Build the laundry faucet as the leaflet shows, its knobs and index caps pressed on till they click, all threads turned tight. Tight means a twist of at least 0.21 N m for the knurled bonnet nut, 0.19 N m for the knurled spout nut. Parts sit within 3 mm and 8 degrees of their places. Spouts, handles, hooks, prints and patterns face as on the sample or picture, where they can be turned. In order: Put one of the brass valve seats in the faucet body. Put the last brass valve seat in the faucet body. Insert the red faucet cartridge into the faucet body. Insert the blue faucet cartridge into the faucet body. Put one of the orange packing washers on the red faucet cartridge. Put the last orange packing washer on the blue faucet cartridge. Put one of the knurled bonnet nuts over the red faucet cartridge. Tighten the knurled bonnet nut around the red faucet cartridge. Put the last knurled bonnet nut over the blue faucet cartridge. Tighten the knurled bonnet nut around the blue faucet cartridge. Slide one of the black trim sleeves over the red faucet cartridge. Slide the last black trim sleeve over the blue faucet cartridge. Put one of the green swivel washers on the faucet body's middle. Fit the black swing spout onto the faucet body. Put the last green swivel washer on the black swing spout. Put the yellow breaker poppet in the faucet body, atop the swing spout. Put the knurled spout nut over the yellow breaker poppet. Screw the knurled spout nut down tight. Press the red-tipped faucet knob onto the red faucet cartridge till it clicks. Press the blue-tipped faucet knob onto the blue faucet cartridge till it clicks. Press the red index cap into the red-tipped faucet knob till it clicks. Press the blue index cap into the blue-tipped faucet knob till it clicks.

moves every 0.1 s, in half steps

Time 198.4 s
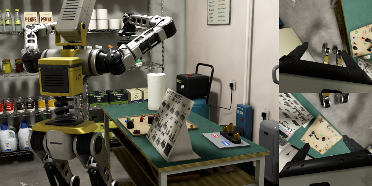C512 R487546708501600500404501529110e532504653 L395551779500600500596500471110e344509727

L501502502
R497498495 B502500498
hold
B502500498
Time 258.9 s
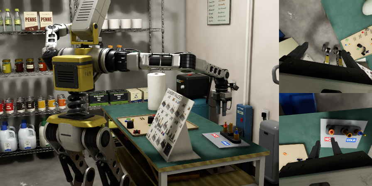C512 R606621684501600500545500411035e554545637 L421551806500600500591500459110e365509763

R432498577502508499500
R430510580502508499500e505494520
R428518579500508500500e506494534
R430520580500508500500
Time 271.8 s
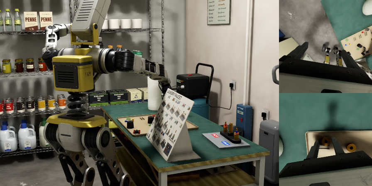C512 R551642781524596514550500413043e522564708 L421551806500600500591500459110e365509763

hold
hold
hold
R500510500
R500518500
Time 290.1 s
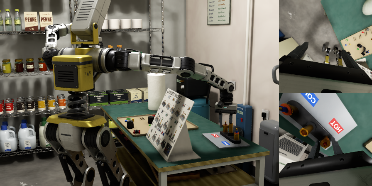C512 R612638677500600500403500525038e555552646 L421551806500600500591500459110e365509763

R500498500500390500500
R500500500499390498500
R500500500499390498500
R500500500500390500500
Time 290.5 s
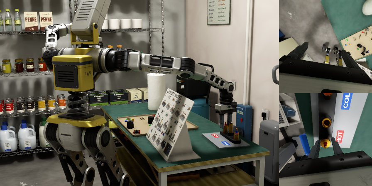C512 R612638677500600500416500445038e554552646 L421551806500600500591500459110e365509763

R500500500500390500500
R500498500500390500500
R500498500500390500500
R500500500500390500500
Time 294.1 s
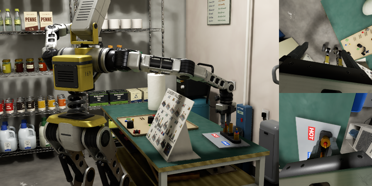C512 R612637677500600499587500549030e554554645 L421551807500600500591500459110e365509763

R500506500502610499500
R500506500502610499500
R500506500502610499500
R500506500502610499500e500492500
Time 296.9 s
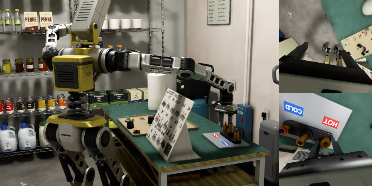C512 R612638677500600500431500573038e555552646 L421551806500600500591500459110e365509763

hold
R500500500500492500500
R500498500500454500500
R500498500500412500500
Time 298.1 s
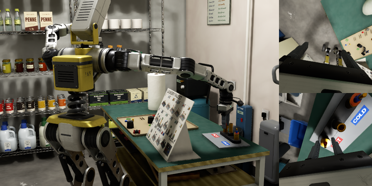C512 R612637677500600500453500412038e554552645 L421551806500600500591500459110e365509763

R500500500500436500500
hold
hold
R500500500500500500462
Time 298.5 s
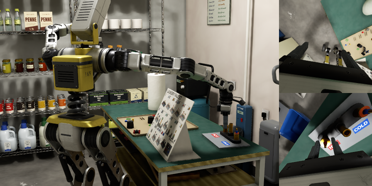C512 R612637677500600500471500404038e554552645 L421551806500600500591500459110e365509763

hold
hold
hold
R500500500500508500500
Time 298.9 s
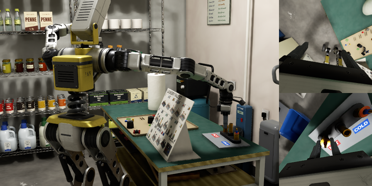C512 R612637677500600500470500405030e554552645 L421551807500600500591500459110e365509763

R500502500500548500500
R500504500501588502500
R500504500501604502500
R500506500500608500500
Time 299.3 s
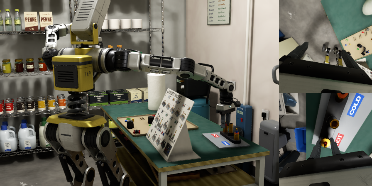C512 R612637677500600500419500442030e554553646 L421551807500600500591500459110e365509763

R500506500500610500500
R500506500502610499500
R499506498502610499500e504494502
R499506498502608499500
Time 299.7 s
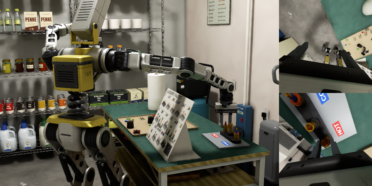C512 R612637677500600500402500521030e555552646 L421551807500600500591500459110e365509763

R499506498500608500500
R499506498500602500500
R499506498500564500500
R499506498500522500500
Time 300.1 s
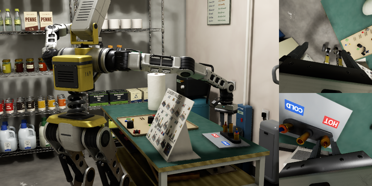C512 R612637677500600500431500572030e555551647 L421551806500600500591500459110e365509763

hold
hold
R497506499500500500510
R497506499500500500508
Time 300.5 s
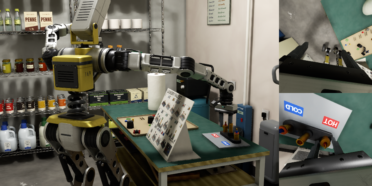C512 R612638677500600500431500572040e555552647 L421551806500600500591500459110e365509763

R500504500
hold
R500498500500474500500
R500498500500430500500
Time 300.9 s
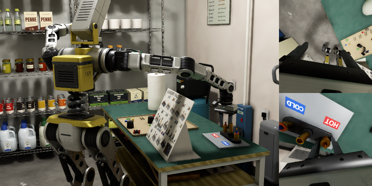C512 R612638677500600500421500561038e555552647 L421551807500600500591500459110e365509763

R500498500500402500500
R500498500500392500500
R500498500500390500500
R500498500500392500500
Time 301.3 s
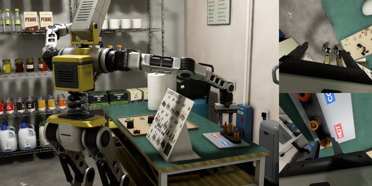C512 R612638677500600500401500484038e554552646 L421551806500600500591500459110e365509763

R500498500500392500500
R500500500500390500500
R502500499499390498500
R502500499499392498500
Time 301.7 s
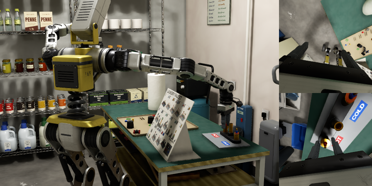C512 R612637677500600500445500417038e554553645 L421551806500600500591500459110e365509763

R501500502500416500500
R500500500500460500500
hold
hold
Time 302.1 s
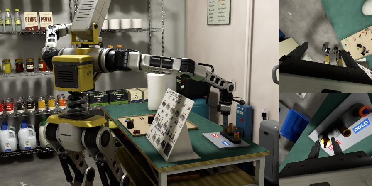C512 R612637677500600500470500405038e554553645 L421551806500600500591500459110e365509763

R500500500500500500462
Re499492503
hold
hold
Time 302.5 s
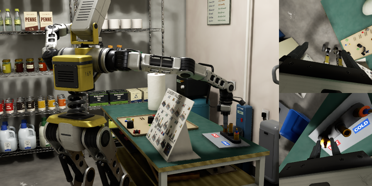C512 R612637677500600500470500405030e554552645 L421551807500600500591500459110e365509763

R500502500500526500500
R500502500500570500500
R500504500500598500500
R500506500500608500500
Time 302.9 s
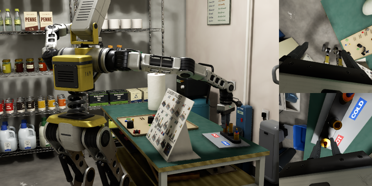C512 R612637677500600500425500433030e554552646 L421551806500600500591500459110e365509763

R500506500501610502500
R500506500503612501500
R500506500500614500500
R499506498500616500500
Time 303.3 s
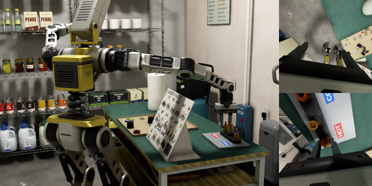C512 R612638677500600500400500508031e554552646 L421551806500600500591500459110e365509763

R499506498500618500500
R499504498500616500500
R499504498500590500500
R500504500500548500500
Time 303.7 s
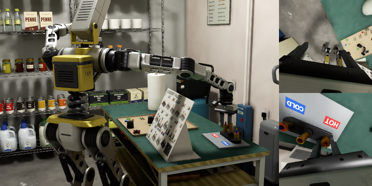C512 R612638677500600500429500570029e555552646 L421551806500600500591500459110e365509763

hold
hold
R500504500500506500514
hold
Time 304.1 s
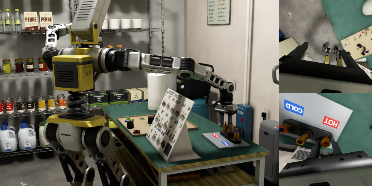C512 R612638677500600500430500572043e555552646 L421551806500600500591500459110e365509763

hold
hold
R500496500500500500500
R498484501500496500500e500484493
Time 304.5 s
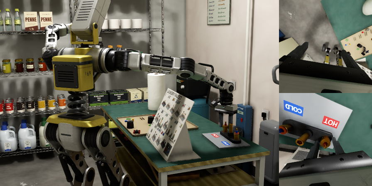C512 R612638677500600500431500572043e555552646 L421551806500600500591500459110e365509763

R498468501500492500500e502474487
R497446507501482502500
R492432514501468502500
R480438536500456500500
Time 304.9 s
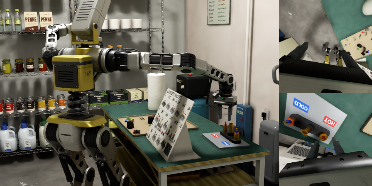C512 R611625679500600500419500558043e555546642 L421551806500600500591500459110e365509763

R466454556500448500500
R451472574500446500500
R443488584500446500500
R437500590500446500500
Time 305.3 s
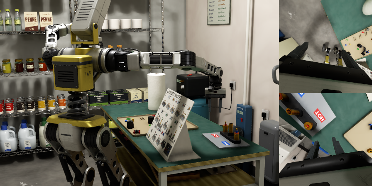C512 R600620696500600500402500520043e555543642 L421551806500600500591500459110e365509763

R436508591500446500500
R436512588500446500500
R436514588500446500500
R435516586500446500500
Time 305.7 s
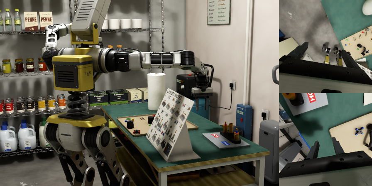C512 R585623715500600500402500479043e555544652 L421551806500600500591500459110e365509763

R435518586500446500500e497500568
R435520586500446500500
R435520586501446502500
R436524583501446502500
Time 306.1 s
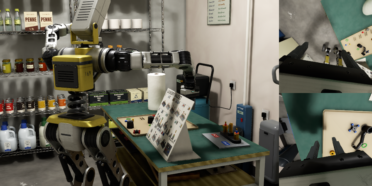C512 R570627734500600500419500441043e553545668 L421551806500600500591500459110e365509763

R437526585500446500500
R438530582500446500500
R438534580500446500500
R448540569502454499500
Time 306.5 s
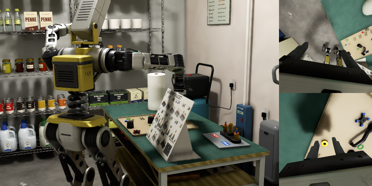C512 R556634752500600500450500413043e546550685 L421551806500600500591500459110e365509763

R458544554502464499500
R477538531502478499500
R492530514500490500500
R499520503500496500500
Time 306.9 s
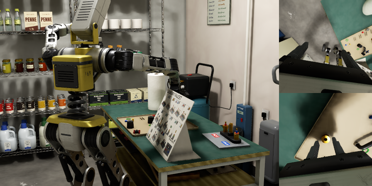C512 R552642758500600500463500407043e540556693 L421551806500600500591500459110e365509763

R498510501
hold
hold
R502500499
hold
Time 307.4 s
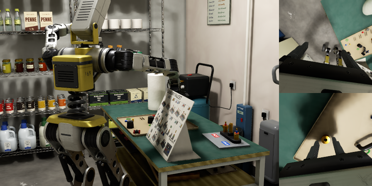C512 R552643758500600500464500407043e539557694 L421551806500600500591500459110e365509763

hold
hold
R500512500
R502522499
R500524500
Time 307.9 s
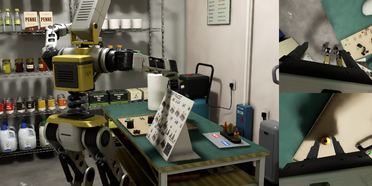C512 R552645758500600500464500407043e539559694 L421551806500600500591500459110e365509763

R500522500
R499514498
hold
hold
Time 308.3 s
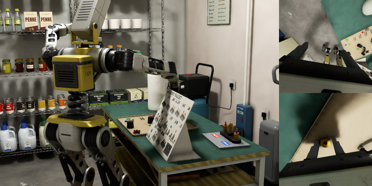C512 R552648757500600500464500407043e537561695 L421551806500600500591500459110e365509763

R500500500500500500460
R500500500500500500460
R500500500500500500470
hold
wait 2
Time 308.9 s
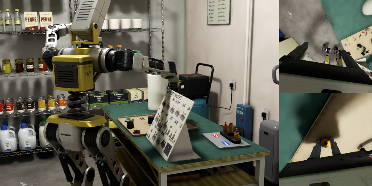C512 R552648757500600500464500407030e538561695 L421551806500600500591500459110e365509763

R501484502
R502468499500498500500
R510456485500488500500
R520452464500474500500
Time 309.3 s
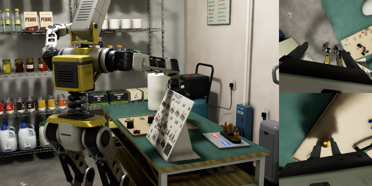C512 R553641755500600500470500405030e541557692 L421551807500600500591500459110e365509763

R533452442500454500500
R545456424500436500500
R550462413498424501500
R553468409498418501500e532472417
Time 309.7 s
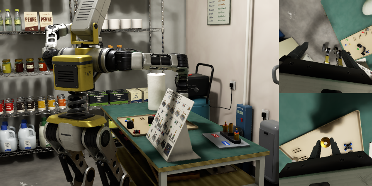C512 R564632738500600500520500402030e550549675 L421551806500600500591500459110e365509763

R553472409500416500500
R552476408500416500500
R553478407500416500500
R553480407500416500500
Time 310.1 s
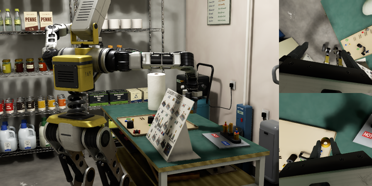C512 R576627718500600501574500433030e555545656 L421551806500600500591500459110e365509763

R554482408500416500500
R556482407499416498500
R555484406499416498500
R553486407500414500500
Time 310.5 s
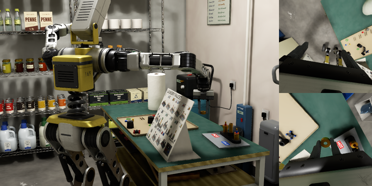C512 R588623697500600501600500491030e554545639 L421551806500600500591500459110e365509763

R555490406498414501500
R555490406499416498500
R555492406499416498500
R555494406500414500500
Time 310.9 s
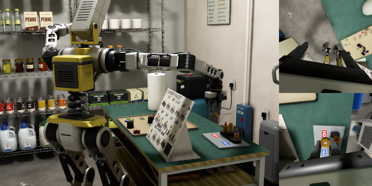C512 R600621677500600500585500552030e552545628 L421551806500600500591500459110e365509763

R555498406500414500500
R555500406499416498500
R554504408499418498500
R551512410499420498500
